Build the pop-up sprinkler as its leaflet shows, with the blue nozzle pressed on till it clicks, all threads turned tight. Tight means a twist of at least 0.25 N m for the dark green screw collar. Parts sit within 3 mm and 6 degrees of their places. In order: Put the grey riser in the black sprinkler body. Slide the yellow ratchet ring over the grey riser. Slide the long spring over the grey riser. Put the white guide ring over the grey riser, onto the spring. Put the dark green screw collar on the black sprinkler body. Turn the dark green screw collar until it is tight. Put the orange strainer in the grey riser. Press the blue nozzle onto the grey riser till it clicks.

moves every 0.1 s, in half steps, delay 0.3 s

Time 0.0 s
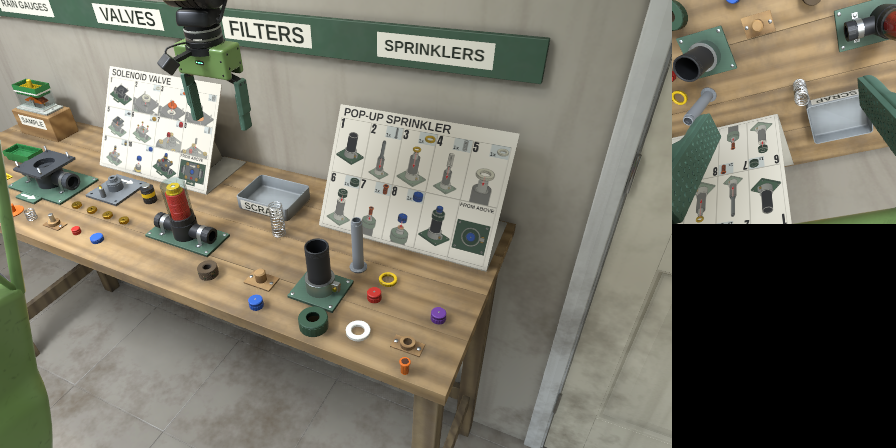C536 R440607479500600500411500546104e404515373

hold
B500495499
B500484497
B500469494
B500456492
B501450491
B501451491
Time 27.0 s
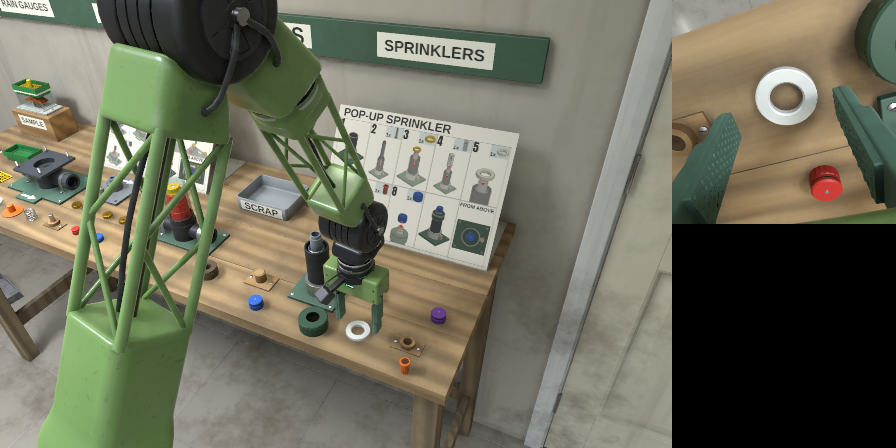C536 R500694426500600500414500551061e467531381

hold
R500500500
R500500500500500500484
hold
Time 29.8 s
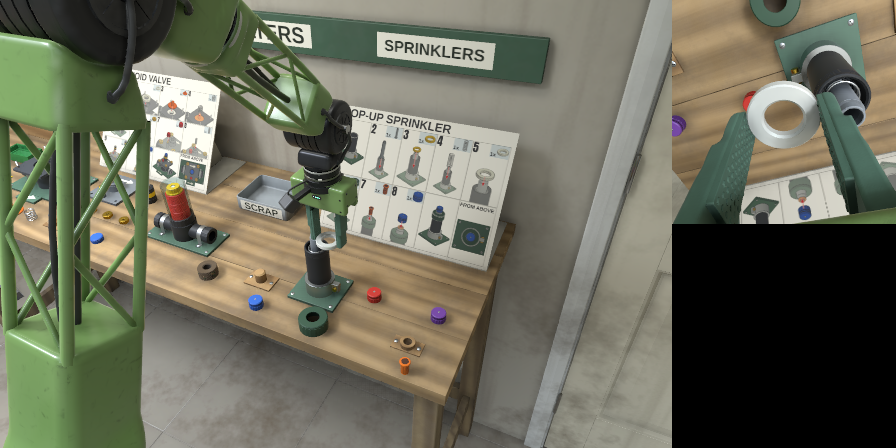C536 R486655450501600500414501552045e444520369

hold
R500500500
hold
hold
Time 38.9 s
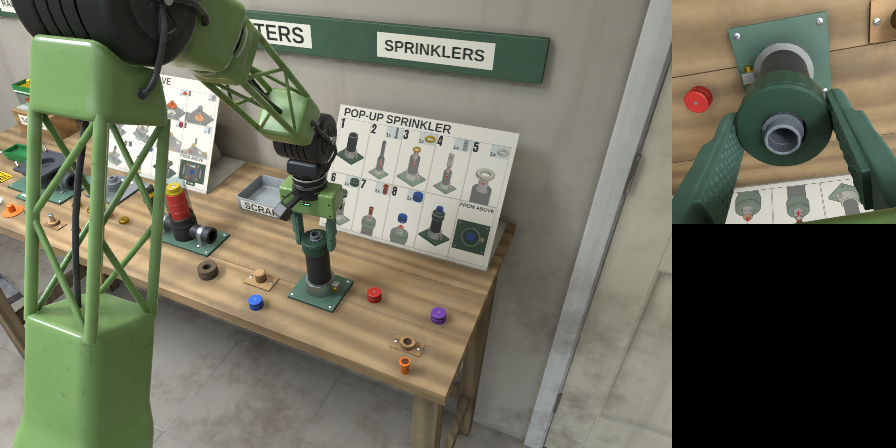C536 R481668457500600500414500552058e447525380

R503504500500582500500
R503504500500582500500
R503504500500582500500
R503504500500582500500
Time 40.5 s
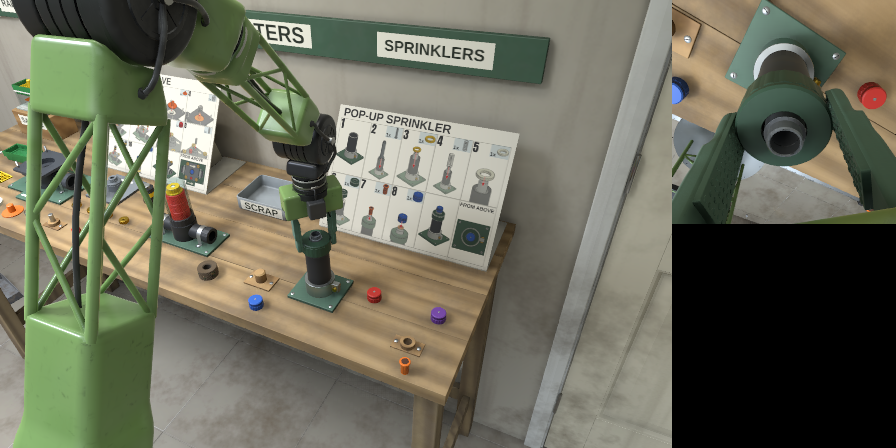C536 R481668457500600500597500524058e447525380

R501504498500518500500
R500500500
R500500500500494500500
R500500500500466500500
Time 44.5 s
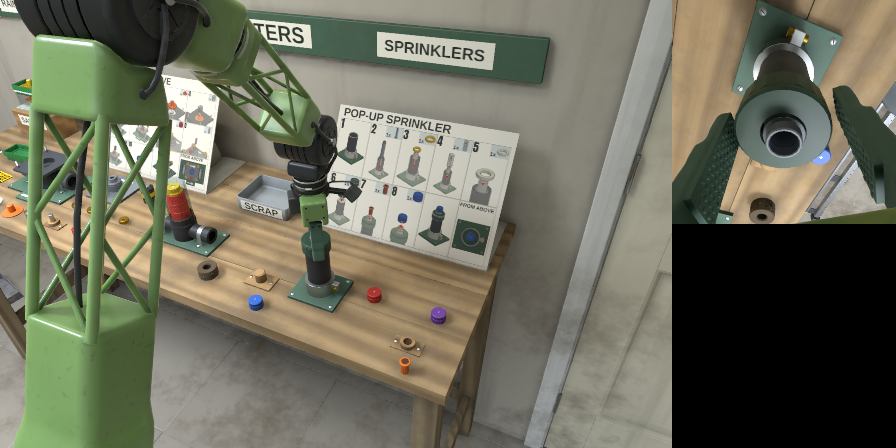C536 R481669457500600500530500405068e447525380

R500500500500428500500
R500500500500460500500
hold
hold
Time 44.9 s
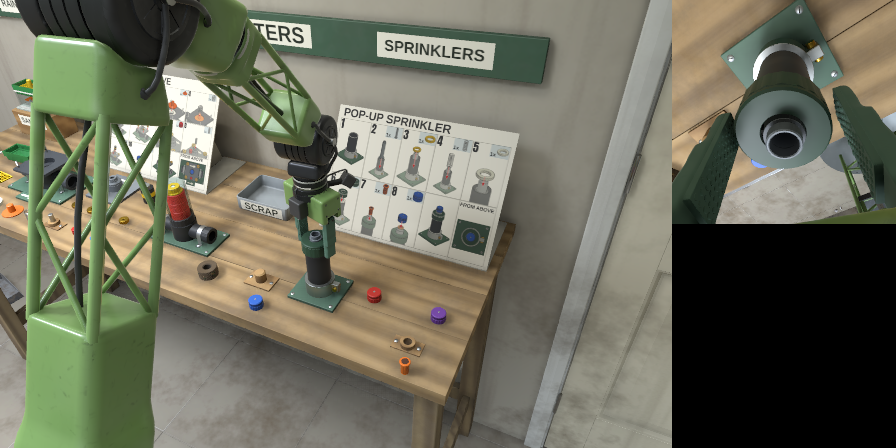C536 R481668457500600500578500438068e447525380

R500500500500500500482
hold
hold
hold
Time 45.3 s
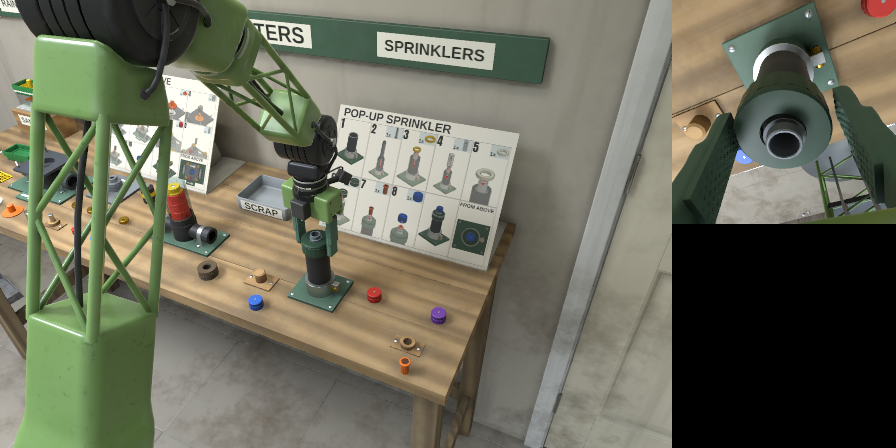C536 R481669457500600500581500442068e447526380

hold
hold
R501498498500500500490
hold
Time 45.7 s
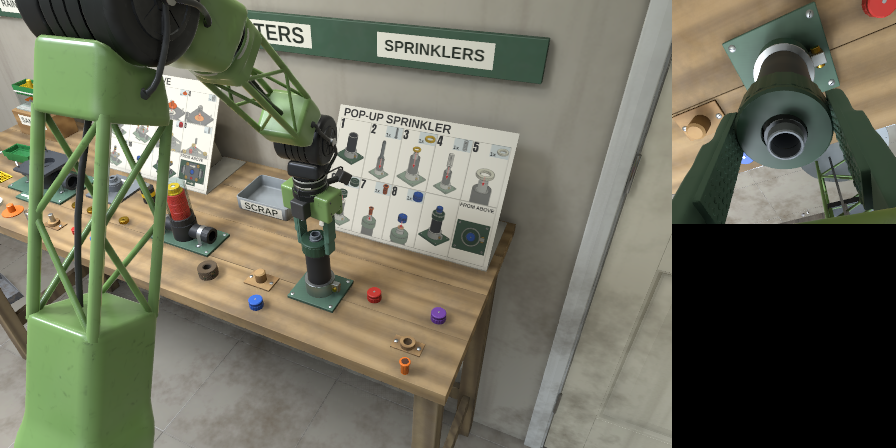C536 R481669457500600500581500442058e447526381

hold
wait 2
R501498498500536500500
R501498498500570500500
R501498498500582500500
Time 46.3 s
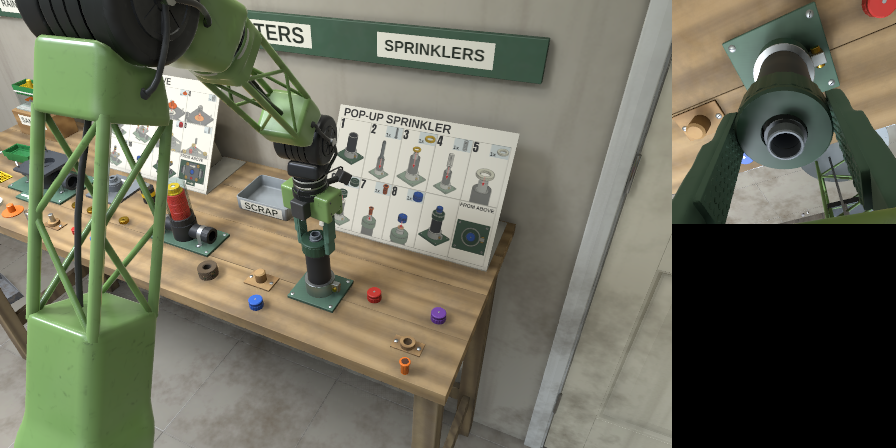C536 R481669457500600500581500442057e447526381

R501498498500582500500
R501498498500582500500
R501498498500584500500
R501498498500584500500
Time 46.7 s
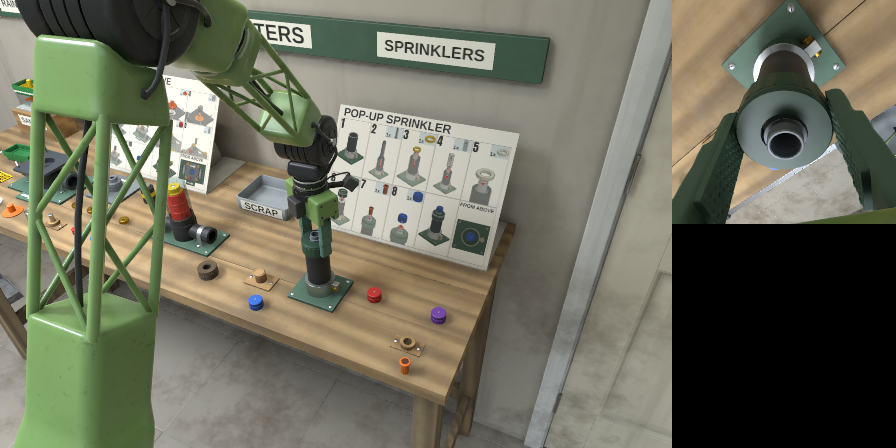C536 R481669457500600500545500411057e447526381

R501498498500584500500
R500498500500584500500
R500498500500582500500
R500498500500582500500
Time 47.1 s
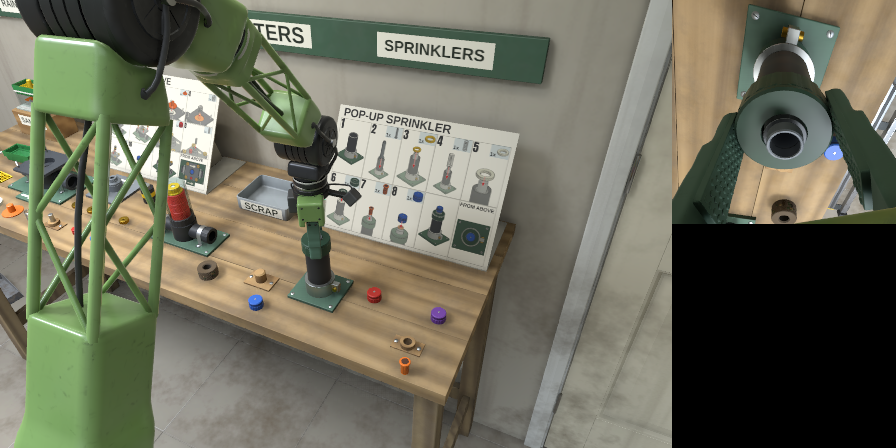C536 R481669457499600500485500401057e447526380

R501498498500582500500
R500498500500582500500
R500498500498582499500
R502498501500582500500
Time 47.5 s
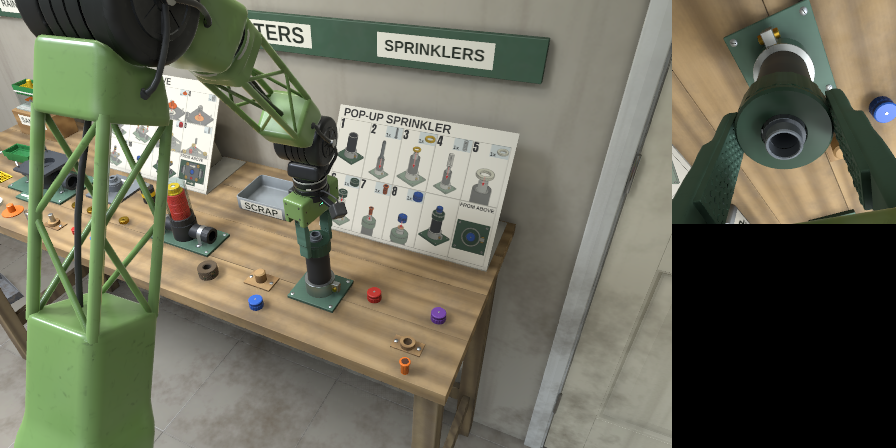C536 R481669457500600500430500429057e447525380

R502498501500582500500
R502498501500582500500
R502498501500582500500
R502498501500582500500
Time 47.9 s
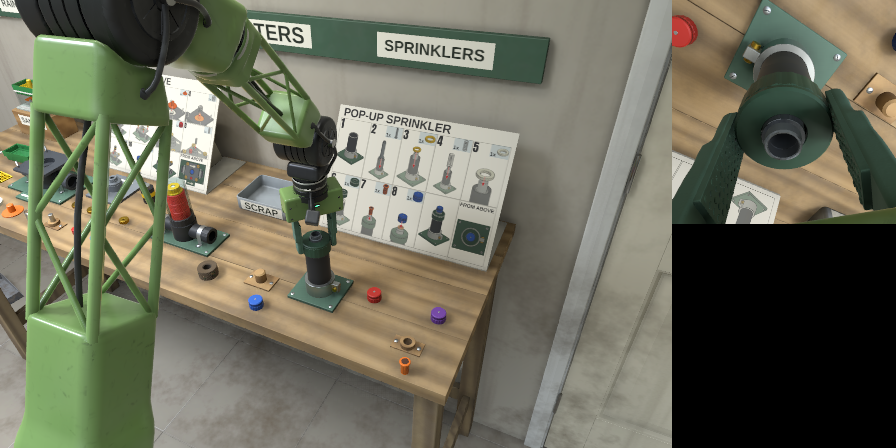C536 R481669457500600500401500483057e447526380

R502498501500582500500
R502498501500582500500
R502498501500582500500
R503498500500582500500
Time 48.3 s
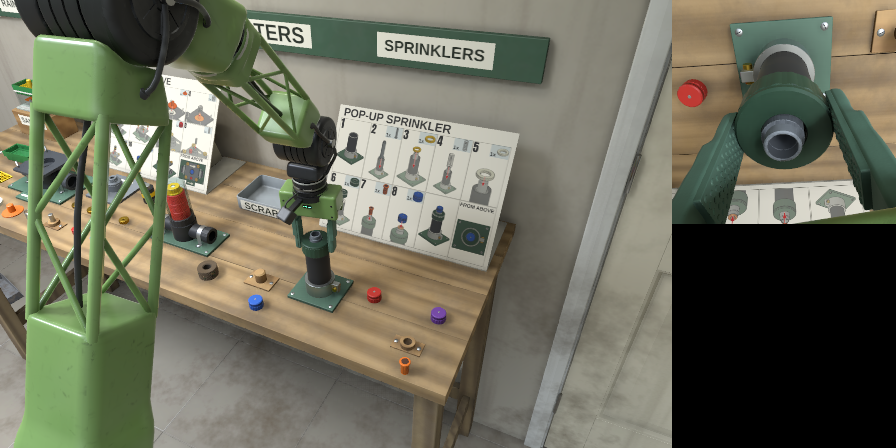C536 R481669457500600500410500543057e447525380

R503498500500582500500
R503498500500582500500
R503498500500582500500
R503498500500582500500
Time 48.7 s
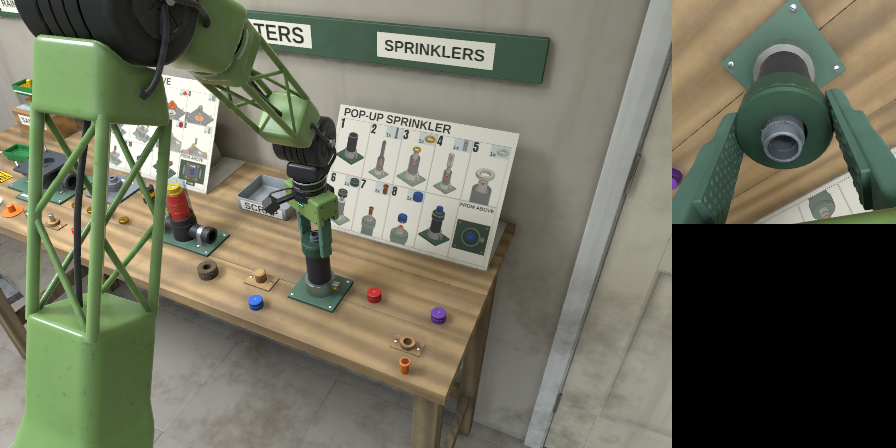C536 R481669457500600500452500588057e447526381

R503498500500582500500
R503498500500582500500
R503498500500582500500
R503498500500582500500
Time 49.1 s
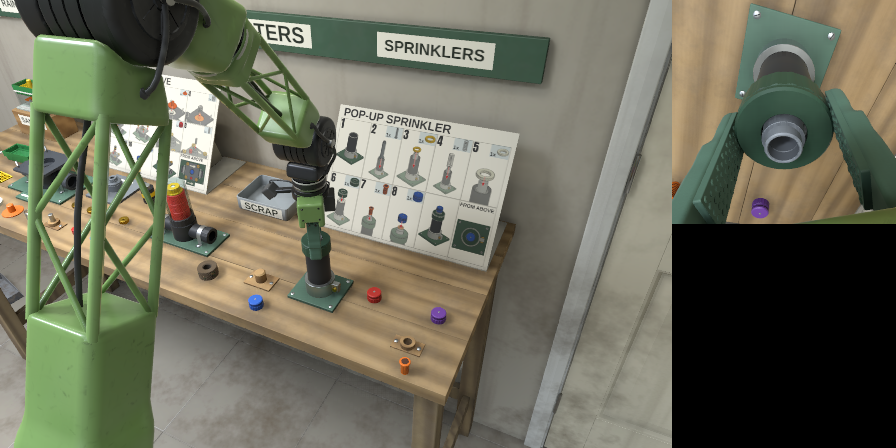C536 R481669457500600500512500599057e447526381

R503498500500582500500
R503498500500582500500
R501498498500582500500
R501498498500582500500
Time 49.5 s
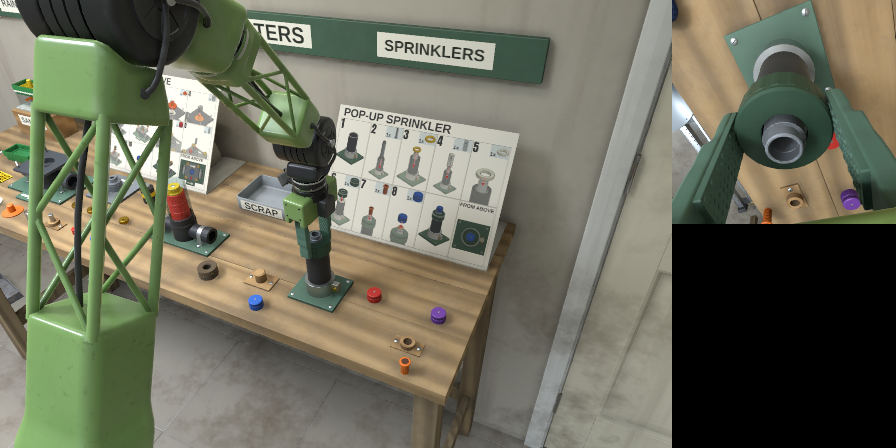C536 R481669457500600500567500574057e447526381

R501498498500582500500
R501498498500582500500
R501498498500572500510
R501498498500540500500
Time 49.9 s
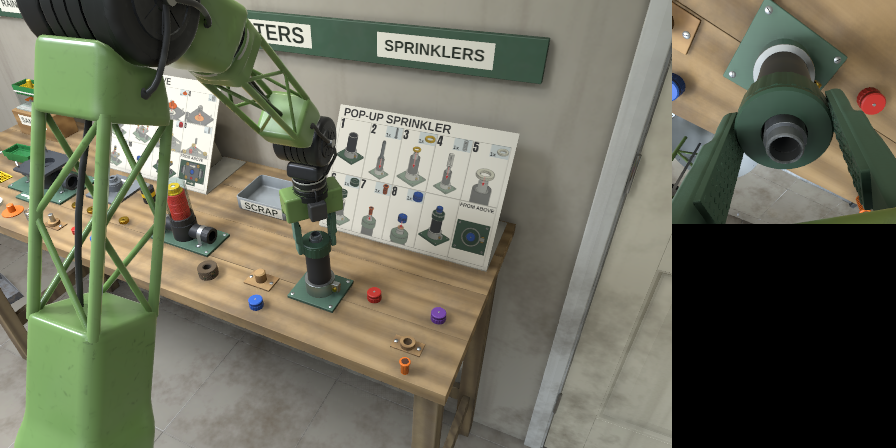C536 R481669457500600500598500521057e447526381

R501498498500512500500
hold
R500502500500490500500
R500502500500458500500
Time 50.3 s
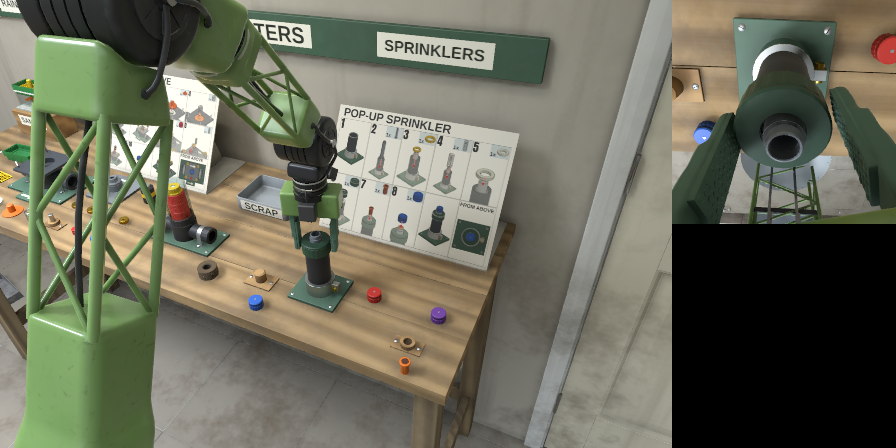C536 R481669457500600500598500480067e447526381

R500500500500430500500
R500498500500420500500
R500500500500418500500
R500500500500418500500
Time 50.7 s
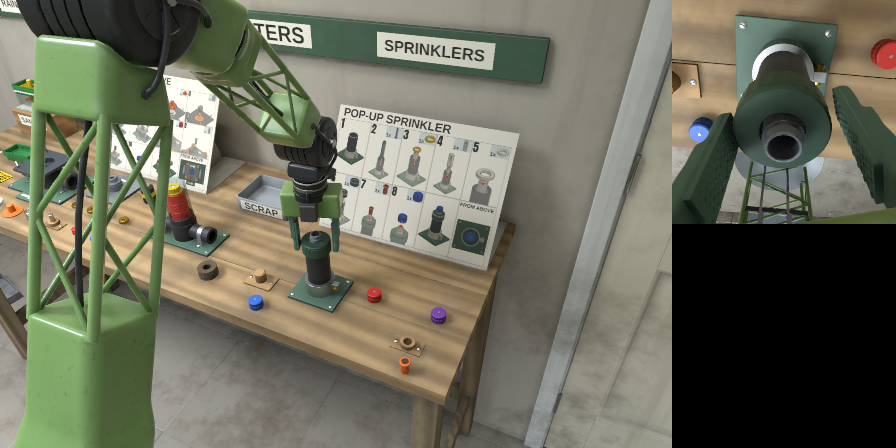C536 R481669457500600500600500493067e447526381

R500500500500418500500
R500500500500418500500
R500500500500418500500
R500500500500418500500
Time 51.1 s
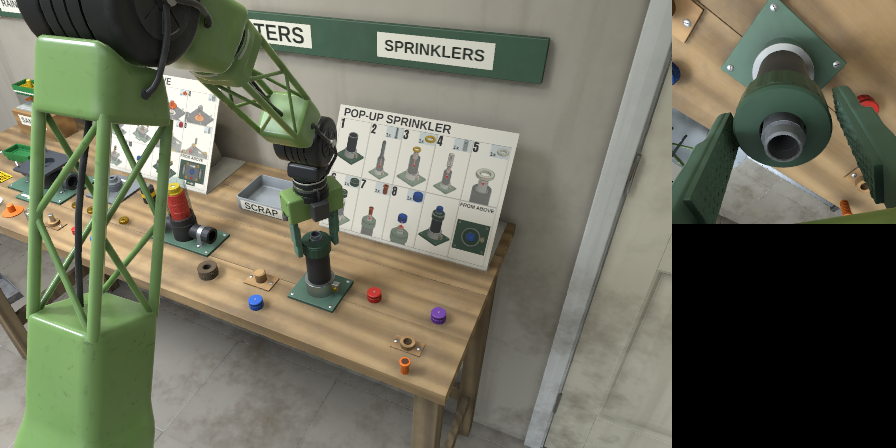C536 R481669457500600500581500558067e447526381

R500500500500418500500
R500500500500420500500
R500500500500420500500
R500500500500418500500
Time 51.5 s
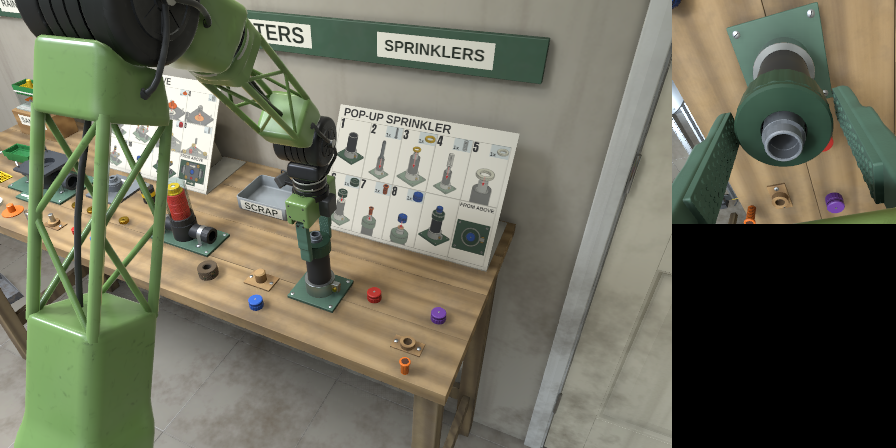C536 R481669457500600500532500595067e447526381

R500500500500418500500
R500500500500418500500
R500500500500418500500
R500500500500418500500
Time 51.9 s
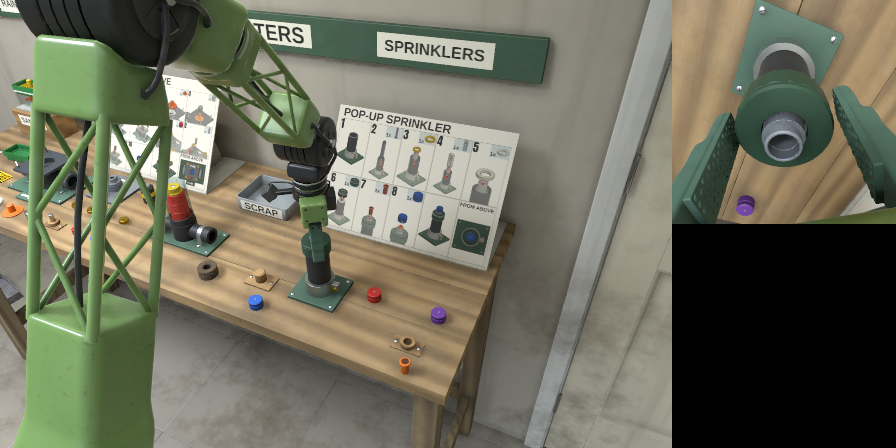C536 R481669457500600500479500598067e447526381

R500500500500418500500
R500500500500418500500
R500500500500418500500
R500500500500420500500
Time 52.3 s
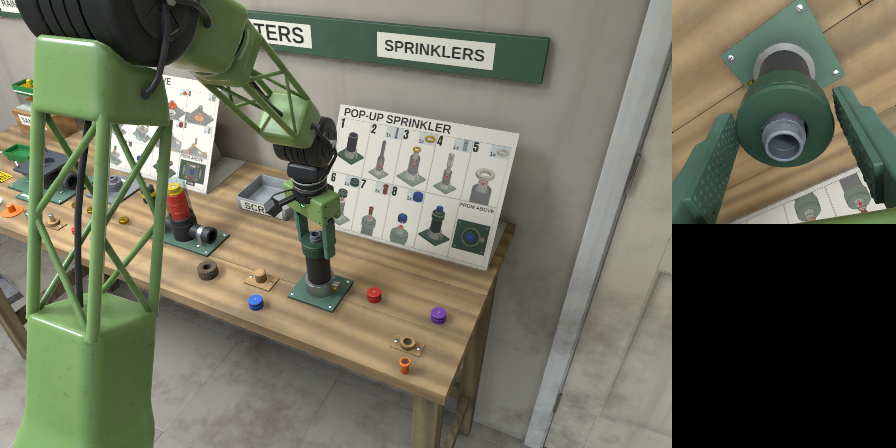C536 R481669457500600500421500561067e447526381

R500500500500420500500
R500500500500418500500
R500500500500418500500
R500500500500418500500
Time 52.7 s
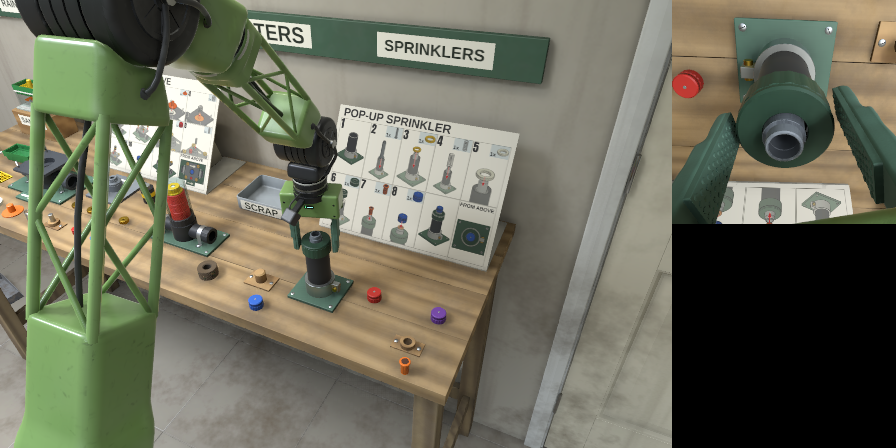C536 R481669457500600500400500504067e447526381

R500500500500418500500
R500500500500418500500
R500500500500418500500
R500500500501418498500
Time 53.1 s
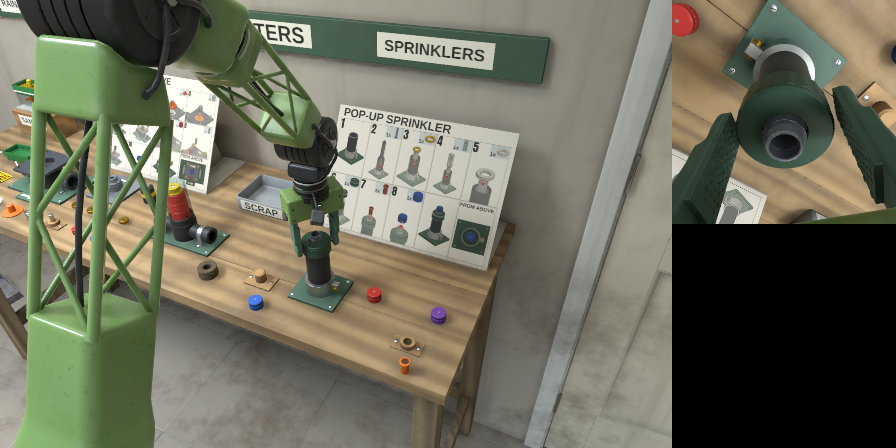C536 R481669457499600500417500445067e447526381

R500500500501418498500
R500500500500418500500
R500500500500420500500
R500500500500420500500
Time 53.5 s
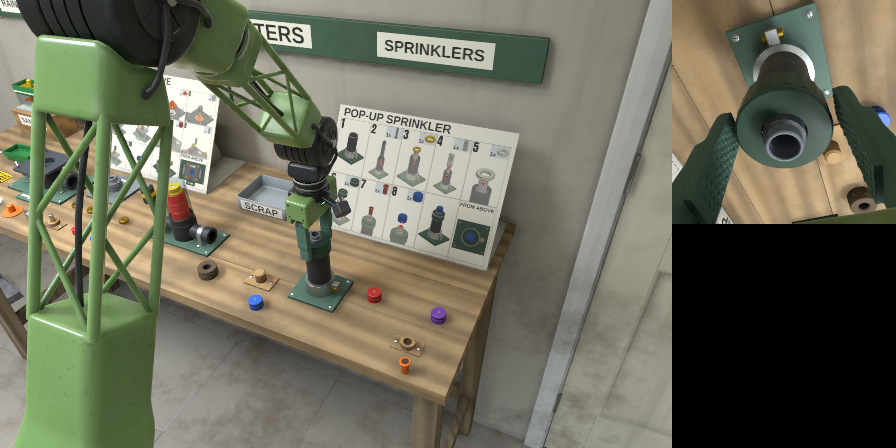C536 R481669457500600500465500406067e447526381

R500500500500418500500
R500500500500418500500
R500500500500418500500
R500500500500418500500
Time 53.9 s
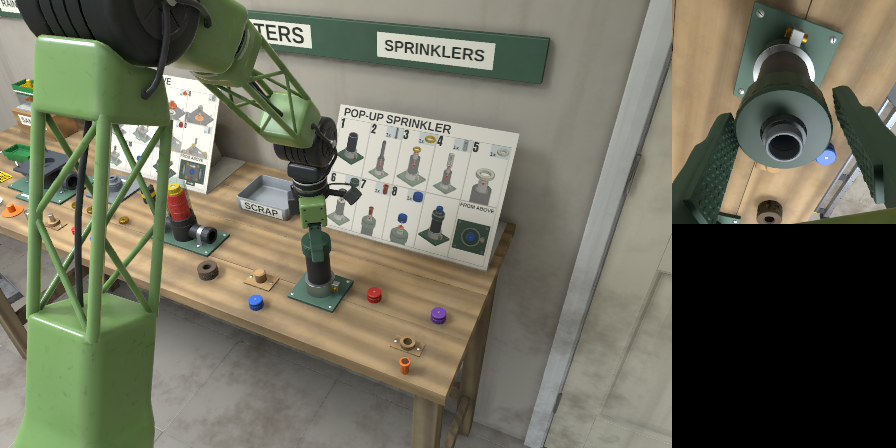C536 R481669457500600500525500403067e447526381

R500500500500434500500
R500500500500466500500
hold
hold
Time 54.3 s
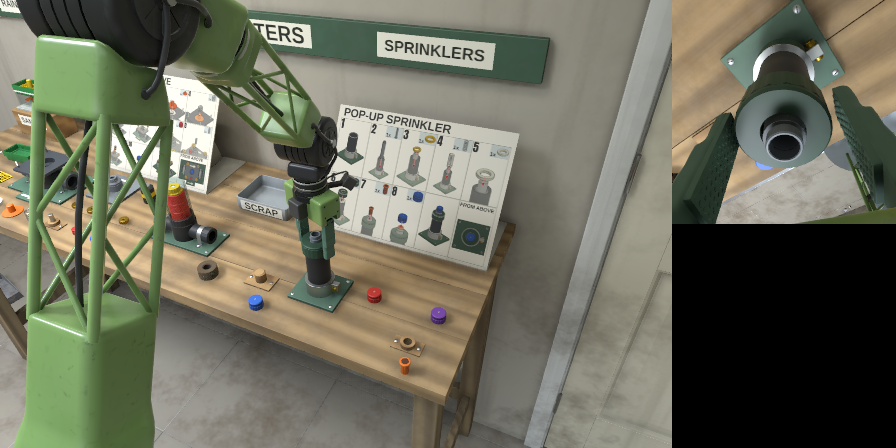C536 R481669457500600500576500435067e447526381

R500500500500502500482
hold
R500500500500500500500
hold
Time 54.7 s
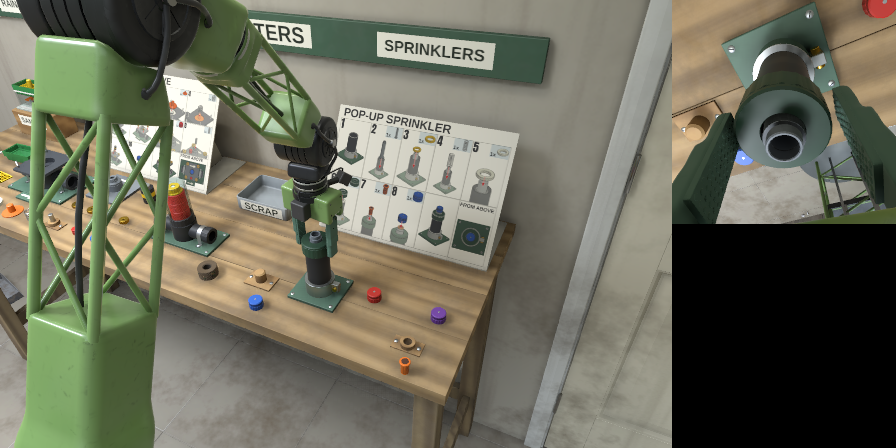C536 R481669457500600500581500442067e447526381

hold
hold
R501500498500500500490
hold
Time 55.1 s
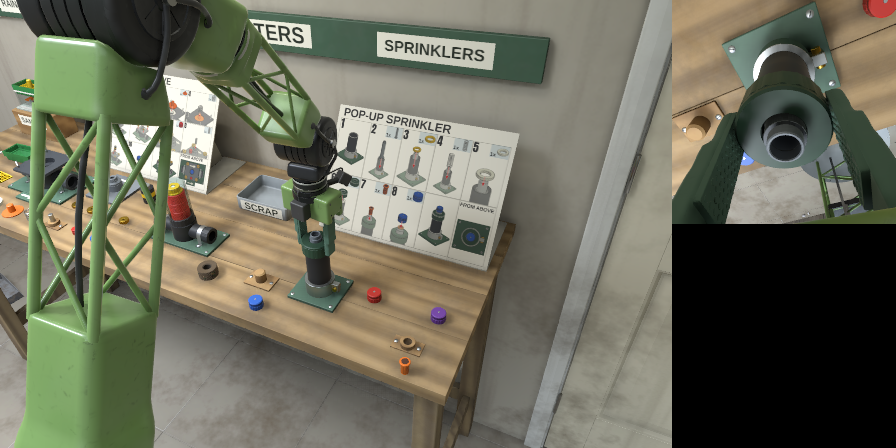C536 R481669457500600500581500442057e447526381

hold
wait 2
R501500498500534500500
R501500498500568500500
R501500498500582500500
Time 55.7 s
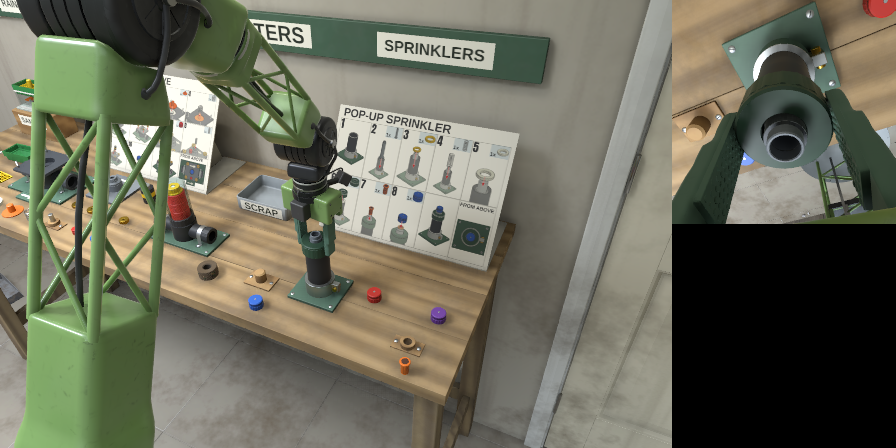C536 R481669457500600500581500442057e447526381

R501500498500584500500
R501500498500584500500
R501500498500584500500
R501500498500582500500
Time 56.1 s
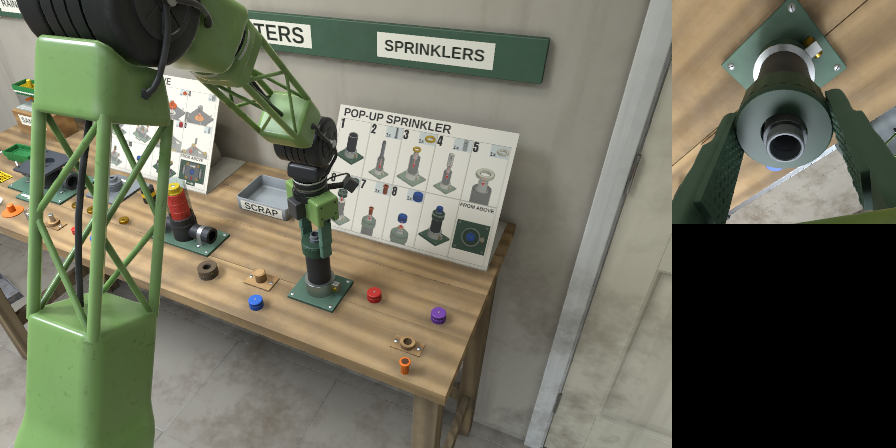C536 R481669457500600500545500411057e447526381

R501500498500582500500
R501500498500584500500
R501500498500584500500
R501500498500584500500
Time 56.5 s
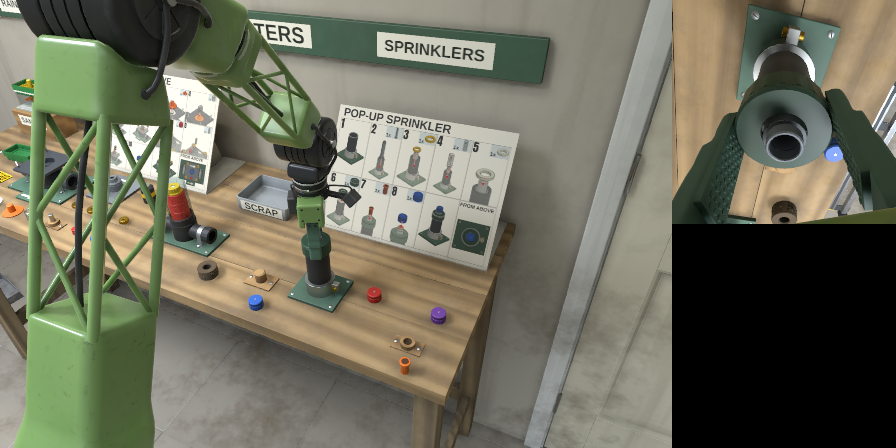C536 R481669457500600500493500400057e447526381

R501500498500584500500
R501500498500582500500
R501500498500582500500
R501500498500584500500
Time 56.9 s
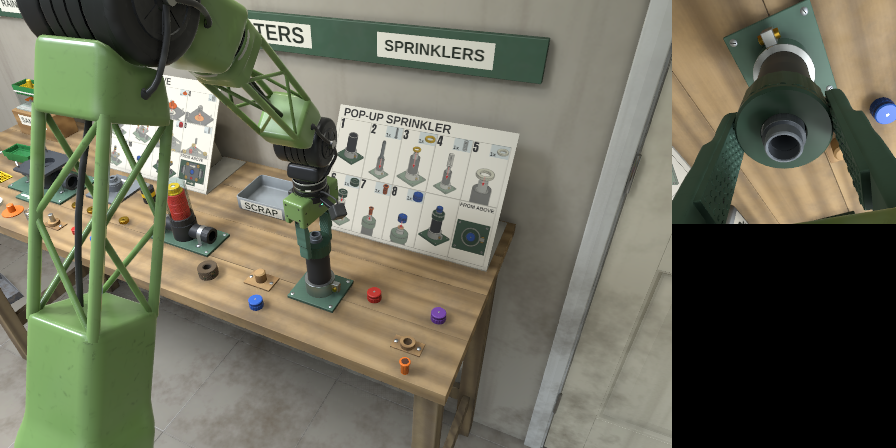C536 R481669457500600500430500429057e447526381

R501500498500584500500
R501500498500584500500
R503500500500584500500
R503500500500584500500
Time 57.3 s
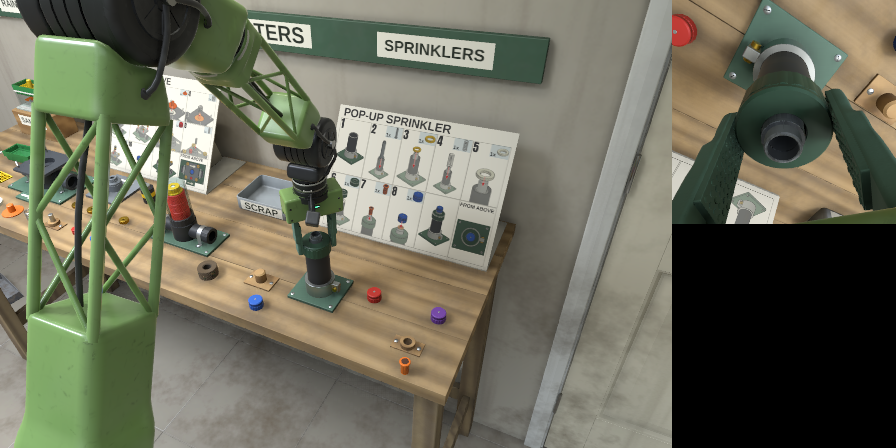C536 R481670457500600500402500482057e447526381

R503500500500582500500
R501500498500582500500
R503500500500584500500
R503500500500584500500
